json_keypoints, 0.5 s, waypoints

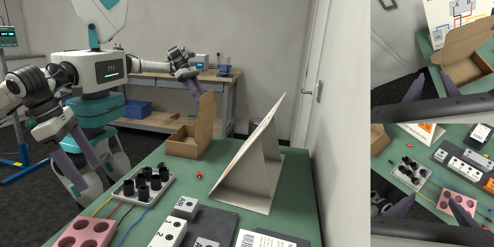R 468 -544 141, 33 21 -92, 45 -89 -4, 107. L 542 154 180, 60 -15 -79, -25 -97 0, 52. Base. Camera 913 -985 479, -35 87 -33, 93 37 0
{"right": {"points": [428.3, -568.4, 251.7, 439.8, -487.1, 143.6, 496.9, -600.5, 138.9]}, "left": {"points": [470.7, 171.7, 274.1, 533.5, 118.9, 179.5, 551.4, 188.3, 179.8]}, "base": [0.0, 0.0, 0.000]}

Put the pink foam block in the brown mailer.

{"right": {"points": [472.4, -669.7, 188.7, 484.9, -602.0, 71.8, 513.1, -725.8, 72.0]}, "left": {"points": [470.5, 172.3, 274.8, 533.4, 119.6, 180.2, 551.1, 188.4, 180.4]}}
